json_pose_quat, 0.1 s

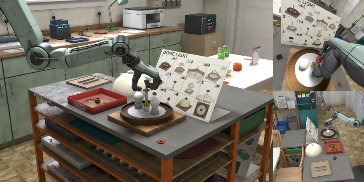R 651 -154 143, 1 17 -98, 100 -10 0, 23, tips 22 27 129, 22 86 130, 8 52 88, -13 49 77. Base. Camera 148 -1456 606, 32 90 -31, 94 -33 -1
{"arm": {"position": [0.651, -0.154, 0.143], "rotation": [0.060, -0.737, -0.670, -0.063], "gripper": 0.023, "thumb": [0.022, 0.027, 0.129], "index": [0.022, 0.086, 0.130], "middle": [0.008, 0.052, 0.088], "ring": [-0.013, 0.049, 0.077]}, "base": [0.000, 0.000, 0.000]}

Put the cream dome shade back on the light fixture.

{"arm": {"position": [0.651, -0.154, 0.144], "thumb": [0.022, 0.026, 0.130], "middle": [0.008, 0.052, 0.089], "ring": [-0.014, 0.048, 0.079]}}
